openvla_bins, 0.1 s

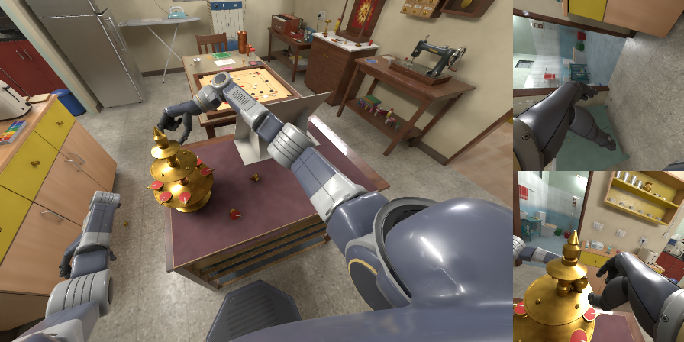R -274 -106 557, -37 87 33, -89 -23 -40, 23, tips 15 21 124, 15 74 126, 7 44 74, -10 40 66, -21 39 60. L -576 329 605, 21 96 20, 94 -25 22, 96, tips 15 12 123, 21 -106 124, 4 -106 125, -13 -107 122, -28 -104 102. Base. Head -20 50. Camera 1438, 0 -64 -77

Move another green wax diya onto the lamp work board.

126 132 128 128 127 123 60 128 128 128 128 128 128 128 128 128 128 128 128 128 128 128 128 128 128 128 128 128 255 128 128 128 128 128 128 128 128 128 128 128 128 128 128 128 128 128 128 128 128
